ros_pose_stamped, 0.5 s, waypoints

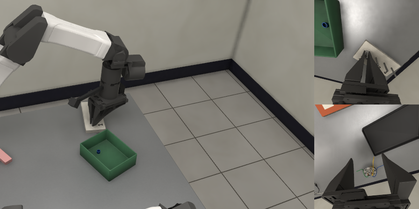R 399 -297 127, 3 3 -100, 4 100 4, 75. L 434 313 28, -6 -3 -100, -39 92 0, 9. Camera 243 -576 853, 31 71 -63, 95 -30 13
right_pose: {position: {x: 0.3986, y: -0.2967, z: 0.1273}, orientation: {x: 0.020, y: 1.000, z: 0.018, w: 0.012}}
right_gripper: {position: 0.0750}
left_pose: {position: {x: 0.4336, y: 0.3132, z: 0.0283}, orientation: {x: 0.199, y: -0.979, z: 0.009, w: 0.033}}
left_gripper: {position: 0.0089}

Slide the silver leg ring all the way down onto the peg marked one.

right_pose: {position: {x: 0.3985, y: -0.2966, z: 0.1273}, orientation: {x: 0.020, y: 1.000, z: 0.018, w: 0.012}}
left_pose: {position: {x: 0.4333, y: 0.3131, z: 0.0273}, orientation: {x: 0.201, y: -0.979, z: 0.011, w: 0.034}}
left_gripper: {position: 0.0239}
